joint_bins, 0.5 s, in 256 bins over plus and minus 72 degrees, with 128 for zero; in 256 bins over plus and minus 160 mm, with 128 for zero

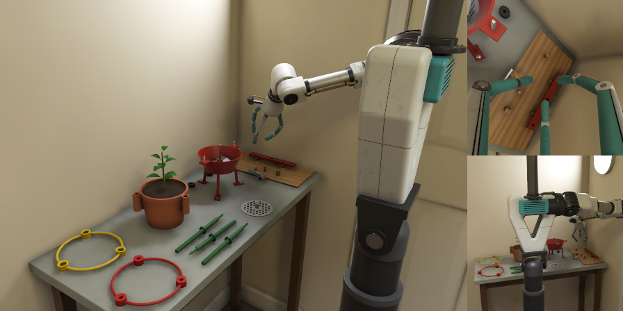R joints 51 78 -71 110 45 -63 127, 583 -537 965, 43 -25 -87, 4 -95 30, 50, tips 0 -31 200, 27 15 199, -27 16 199. Torso joints 465. Base. Camera -114 751 1488, 49 -78 -38, -84 -54 2

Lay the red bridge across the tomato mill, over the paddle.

144 103 128 67 172 104 82 72 128 128 128 128 128 128 128 128 128 128 128 128 128
